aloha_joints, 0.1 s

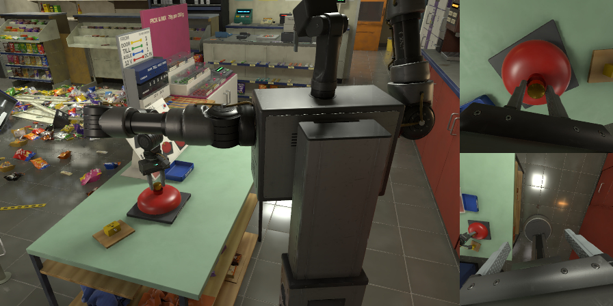R joints 167 -3 -145 86 -29 80 -174, 451 -77 1393, 0 0 -100, 0 -100 0, 110. L joints 90 79 -110 109 -71 -6 148, 367 532 886, 0 0 -100, -49 87 0, 39. Torso joints 775. Base. Camera -776 280 1623, 88 -4 -47, -5 -100 -2
[1.572, 1.384, -1.919, 1.910, -1.244, -0.111, 2.589, 0.35, 2.909, -0.060, -2.534, 1.501, -0.500, 1.394, -3.030, 1.00, 0.775, 0.000, 0.000, 0.000]

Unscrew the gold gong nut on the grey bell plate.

[1.569, 1.383, -1.917, 1.907, -1.243, -0.111, 2.424, 0.40, 2.907, -0.061, -2.534, 1.500, -0.500, 1.394, -3.030, 1.00, 0.775, 0.000, 0.000, 0.000]
